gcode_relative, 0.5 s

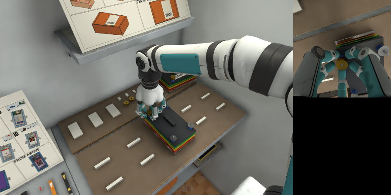R 549 25 108, 0 -1 -100, -95 -33 0, 32, tips 0 -24 146, 23 -8 147, 14 19 147, -14 19 147, -23 -7 147. Base. Camera 186 309 648, 57 -42 -70, -60 -80 -1

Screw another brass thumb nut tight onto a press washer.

G91 G1 X10.1 Y1.8 Z30.7 A-0.1 B-1.4 C12.1 S32.7
M100 (thumb) 0.0 -1.0 0.0
M100 (middle) 0.0 1.2 0.0
